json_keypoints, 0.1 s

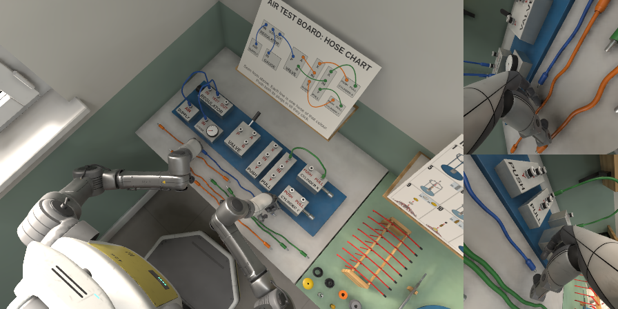R 503 -154 752, -5 -50 -86, 100 -10 0, 19, tips 16 26 123, 17 75 124, 7 47 80, -11 44 71. L 500 272 731, -14 48 -86, -97 9 21, 17, tips 16 -27 122, 17 -74 124, 7 -47 80, -11 -43 71. Base. Camera 329 -218 2036, 20 24 -95, 61 -79 -7
{"right": {"points": [508.7, -93.8, 855.5, 483.7, -152.1, 751.9, 522.2, -155.8, 751.9], "thumb": [15.7, 26.4, 122.6], "index": [17.2, 75.4, 123.9], "middle": [6.9, 47.2, 80.1], "ring": [-10.6, 43.8, 71.0]}, "left": {"points": [516.5, 213.8, 835.0, 481.8, 273.4, 735.1, 518.0, 270.0, 727.4], "thumb": [15.8, -27.0, 122.4], "index": [17.2, -74.1, 124.2], "middle": [6.7, -46.8, 80.0], "ring": [-10.7, -43.1, 71.4]}, "base": [0.0, 0.0, 0.000]}

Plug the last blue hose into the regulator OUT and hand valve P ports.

{"right": {"points": [508.2, -93.5, 855.2, 483.2, -151.8, 751.5, 521.8, -155.5, 751.6], "thumb": [15.5, 26.2, 122.6], "middle": [6.9, 47.2, 80.0], "ring": [-10.6, 43.8, 70.2]}, "left": {"points": [500.4, 206.2, 835.0, 465.7, 265.7, 735.0, 502.0, 262.2, 727.2], "thumb": [15.6, -26.9, 122.3], "index": [16.9, -74.1, 124.1], "middle": [7.1, -46.7, 79.4], "ring": [-10.7, -43.1, 70.7]}, "base": [-0.1, 0.0, 0.000]}
